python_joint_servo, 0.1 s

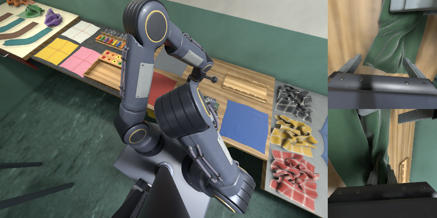R joints -80 67 -51 136 10 -31 -50, 433 -43 853, 79 5 -62, 62 4 79, 20. L joints -21 40 0 100 -25 50 -48, 451 74 866, 0 1 -100, -100 -6 0, 110. Torso joints 474. Base. Head 30 66. Camera 24 30 1464, 35 20 -92, 50 -87 0
right.servo_j([-1.388, 1.171, -0.887, 2.365, 0.169, -0.548, -0.877])
right.gripper.move(0.020)
left.servo_j([-0.359, 0.702, -0.007, 1.753, -0.440, 0.867, -0.843])
left.gripper.move(0.110)
torso.move(0.474)
base.move(0.000, 0.000, 0.000)
head.move(0.519, 1.154)

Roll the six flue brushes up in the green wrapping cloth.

right.servo_j([-1.389, 1.171, -0.888, 2.365, 0.168, -0.546, -0.878])
right.gripper.move(0.017)
left.servo_j([-0.352, 0.732, -0.016, 1.758, -0.451, 0.828, -0.837])
